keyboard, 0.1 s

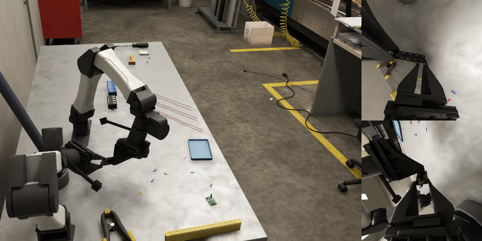R -223 758 946, 43 47 77, -37 87 -33, 29. L -186 789 992, -32 88 -36, 40 47 79, 10. Camera 865, 3 53 85, 100 -5 0

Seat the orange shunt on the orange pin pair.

R> x10 L> d3 r2 s1 z9
